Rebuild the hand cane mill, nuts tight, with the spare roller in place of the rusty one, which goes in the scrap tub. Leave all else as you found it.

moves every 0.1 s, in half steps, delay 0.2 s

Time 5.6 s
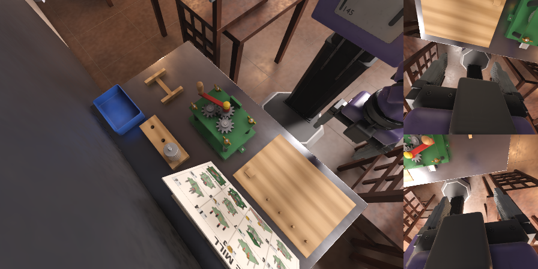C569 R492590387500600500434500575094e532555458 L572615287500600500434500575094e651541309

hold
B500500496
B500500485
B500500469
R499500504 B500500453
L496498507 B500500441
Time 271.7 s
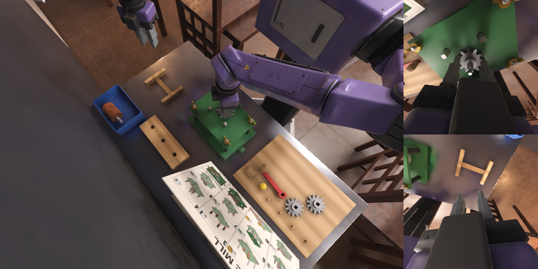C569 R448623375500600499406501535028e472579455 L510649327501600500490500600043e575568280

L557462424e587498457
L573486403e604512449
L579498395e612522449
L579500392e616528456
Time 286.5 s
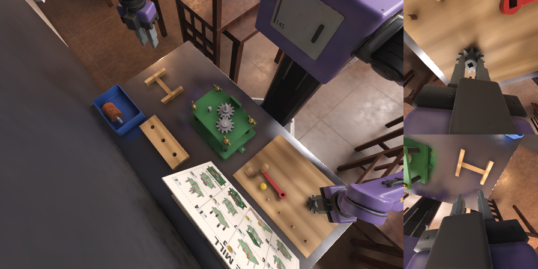C569 R448623375500600499406501535028e472579455 L585676252500600500491500600025e662620285

L491368506500500500500
L480368517
L464374529
L443390548
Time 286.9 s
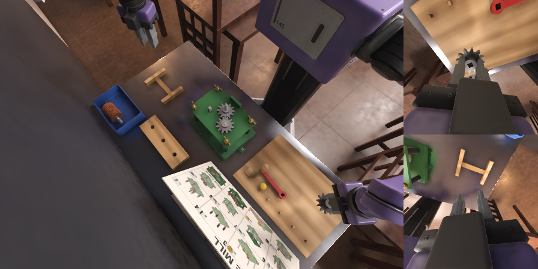C569 R448623375500600499406501535028e472579455 L584656252500600499491501600025e661614282

L427410563
L413438577
L403460584
L397480590
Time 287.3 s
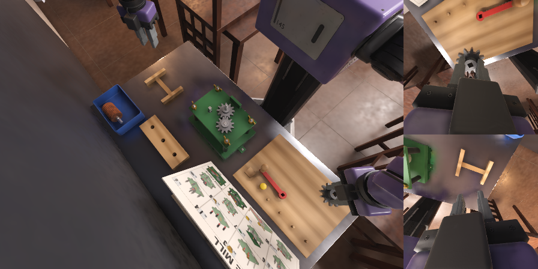C569 R448623375500600499406501535028e472579455 L575638260500600499491501600025e653602274

L396492591
L395498592
L395498592
L395498592
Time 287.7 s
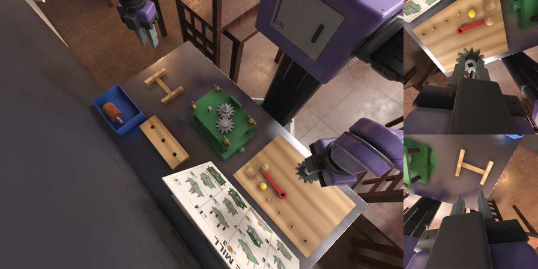C569 R448623375500600499406501535028e472579455 L557634275501600499491501600025e638586267

L395498592
L395498592e370438507
L395498592e367450516
L395500592e368460526
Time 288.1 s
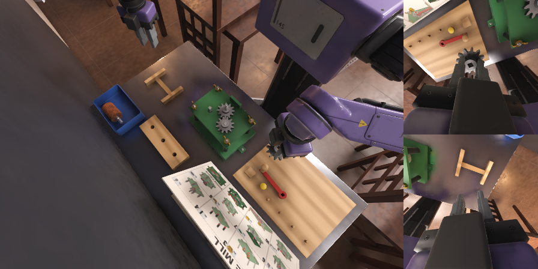C569 R448623375500600499406501535028e472579455 L540634291501600499491501600025e616572266

L395500592e370466536
L396500591e372474544
L395498592e377480551
L395498592e379488560
